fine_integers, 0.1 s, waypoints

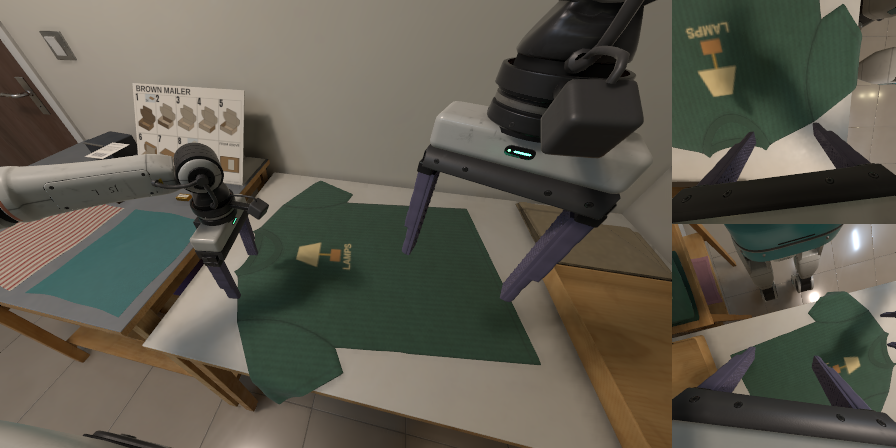R 361 -84 1092, 0 0 -100, 38 92 0, 105. L 430 291 875, 0 0 -100, -99 -13 0, 105. Base. Head 12 43. Camera 151 18 1326, 72 16 -68, 21 -98 0
36051,-8406,109199,-6103,-30769,-63,10500,43038,29137,87544,23651,-20664,82,10528,0,0,0,2159,7494

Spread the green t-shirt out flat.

37771,-10963,106025,-7987,-30356,4,9900,42931,29104,86881,23669,-20654,76,9928,-51,0,0,2168,7486
